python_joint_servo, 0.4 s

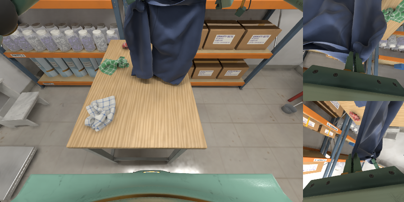R joints 104 42 -85 68 135 -43 -58, 710 -189 1264, 66 67 -34, -72 42 -55, 3. L joints 113 12 -87 61 94 -75 61, 707 40 1262, 72 -19 -67, 24 97 -2, 5. Torso joints 359. Base. Head 0 55. Camera 133 0 1384, 57 0 -82, 0 -100 0
right.servo_j([1.817, 0.732, -1.490, 1.184, 2.348, -0.743, -1.016])
right.gripper.move(0.003)
left.servo_j([1.966, 0.208, -1.521, 1.058, 1.637, -1.317, 1.072])
left.gripper.move(0.005)
torso.move(0.359)
base.move(0.000, 0.000, 0.000)
head.move(-0.001, 0.960)

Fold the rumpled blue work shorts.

right.servo_j([1.738, 0.899, -1.500, 1.470, 2.292, -0.673, -1.127])
right.gripper.move(0.001)
left.servo_j([1.972, 0.308, -1.598, 1.351, 1.683, -1.424, 1.337])
left.gripper.move(0.000)
